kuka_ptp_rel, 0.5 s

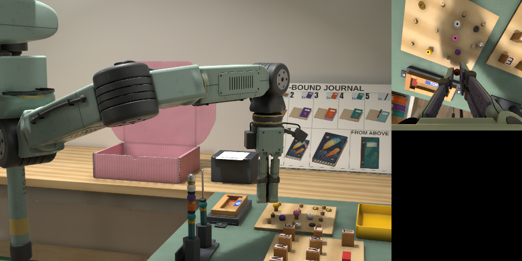R joints 33 108 -87 97 -72 91 43, 716 153 68, 0 0 -100, 36 -93 0, 12. Torso joints 569. Camera 898 -979 369, -28 95 -14, 96 29 0

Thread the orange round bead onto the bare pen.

PTP_REL {A1 11.16, A2 3.80, A3 11.13, A4 3.57, A5 6.19, A6 7.98, A7 -17.62}
GRIP(8.0)
